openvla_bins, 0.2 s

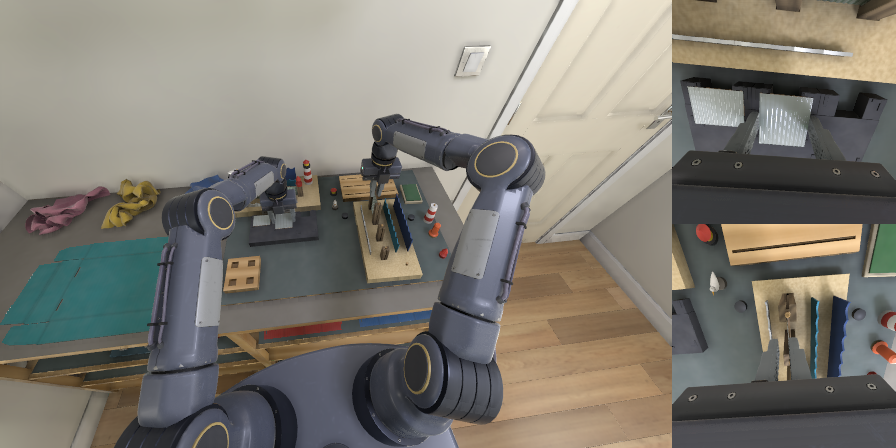R 129 -104 826, -3 61 79, 99 -7 10, 12. L -186 -18 901, 0 62 79, 99 -10 8, 59. Base. Head -13 52. Camera 746, 0 -61 -79

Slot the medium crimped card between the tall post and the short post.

118 127 119 122 111 129 37 131 121 116 133 134 131 131 128 128 128 128 128
